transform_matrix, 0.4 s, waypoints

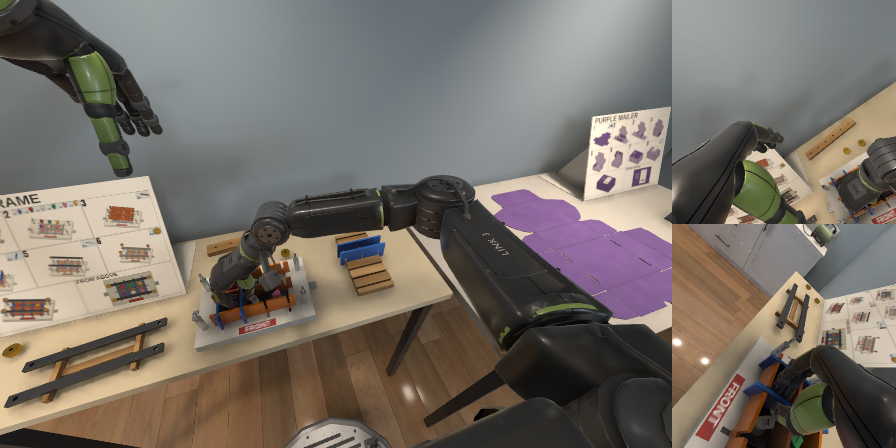R 429 100 67, 5 1 -100, 0 100 1, 10, tips 14 35 124, 23 59 125, 6 59 125, -10 43 56, -22 42 51. L 443 128 424, 0 0 -100, -100 0 0, 96, tips 15 12 123, 21 -106 124, 4 -106 125, -13 -107 122, -28 -104 102. Base. Camera 102 -23 547, 70 -22 -68, -29 -96 0
right matrix: -0.999 0.001 0.048 0.429 0.001 1.000 0.010 0.100 -0.047 0.010 -0.999 0.067; gripper: 0.010; thumb: 0.014 0.035 0.124; index: 0.023 0.059 0.125; middle: 0.006 0.059 0.125; ring: -0.010 0.043 0.056; little: -0.022 0.042 0.051
left matrix: 0.001 -1.000 -0.002 0.443 -1.000 -0.001 -0.001 0.128 0.001 0.002 -1.000 0.424; gripper: 0.096; thumb: 0.015 0.012 0.123; index: 0.021 -0.106 0.124; middle: 0.004 -0.106 0.125; ring: -0.013 -0.107 0.122; little: -0.028 -0.104 0.102
base: 0.000 0.000 0.000

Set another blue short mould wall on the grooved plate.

right matrix: -0.999 0.001 0.048 0.429 0.002 1.000 0.009 0.099 -0.048 0.010 -0.999 0.079; gripper: 0.011; thumb: 0.015 0.034 0.124; middle: 0.006 0.060 0.125; ring: -0.010 0.042 0.063; little: -0.021 0.040 0.057
left matrix: 0.001 -1.000 -0.002 0.443 -1.000 -0.001 0.001 0.128 -0.001 0.002 -1.000 0.424
